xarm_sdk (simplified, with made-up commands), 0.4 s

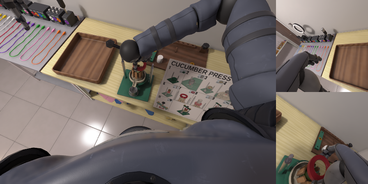R 481 -100 173, 0 0 -100, 78 -63 0, 66, tips 15 6 125, 23 87 125, 6 88 125, -10 42 56, -22 41 51. L 552 270 431, 1 0 -100, -97 -26 -1, 96, tips 15 12 123, 21 -106 124, 4 -106 125, -13 -107 122, -28 -104 102. Base. Head -12 66. Camera 108 -12 664, 40 -8 -91, -21 -98 0
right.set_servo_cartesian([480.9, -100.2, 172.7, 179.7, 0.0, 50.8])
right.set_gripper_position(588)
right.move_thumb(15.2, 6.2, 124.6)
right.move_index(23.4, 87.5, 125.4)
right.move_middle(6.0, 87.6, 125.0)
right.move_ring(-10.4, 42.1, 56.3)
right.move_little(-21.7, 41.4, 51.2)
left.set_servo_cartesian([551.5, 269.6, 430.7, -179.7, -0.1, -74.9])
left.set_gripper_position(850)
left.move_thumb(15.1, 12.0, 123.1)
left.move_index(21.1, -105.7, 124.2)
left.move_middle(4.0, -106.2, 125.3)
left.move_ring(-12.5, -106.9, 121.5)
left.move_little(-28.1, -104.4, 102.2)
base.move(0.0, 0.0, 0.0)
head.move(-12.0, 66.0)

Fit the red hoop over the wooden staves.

right.set_servo_cartesian([473.7, -85.7, 163.1, 179.8, 0.0, 52.4])
right.set_gripper_position(456)
right.move_thumb(15.3, 21.5, 123.5)
right.move_index(22.6, 80.4, 125.4)
right.move_middle(6.1, 79.4, 124.0)
right.move_ring(-10.6, 42.4, 56.0)
right.move_little(-21.0, 40.5, 51.9)
left.set_servo_cartesian([551.5, 269.3, 430.1, -179.7, -0.1, -74.9])
